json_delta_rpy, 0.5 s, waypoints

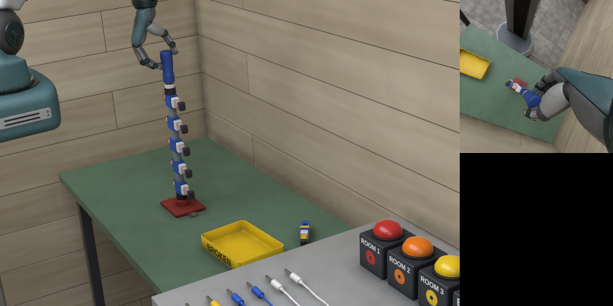R 535 262 1124, 57 -17 -80, -77 23 -60, 36, tips 15 20 125, 21 71 125, 4 72 125. Base. Camera -279 -1469 1600, 46 81 -37, 85 -52 -8

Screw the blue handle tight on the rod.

{"arm": {"position": {"x": 2.0, "y": 2.7, "z": -0.1}, "rotation": {"roll": 0.3, "pitch": 0.1, "yaw": -67.6}, "grip": 0.21, "thumb": {"thumb_x": 1.2, "thumb_y": 15.6, "thumb_z": -3.5}, "index": {"index_x": -1.2, "index_y": -9.6, "index_z": -2.3}, "middle": {"middle_x": 1.0, "middle_y": -5.0, "middle_z": -2.0}}, "base": {"forward": 0.1, "left": 0.0, "turn_left": 0.0}}
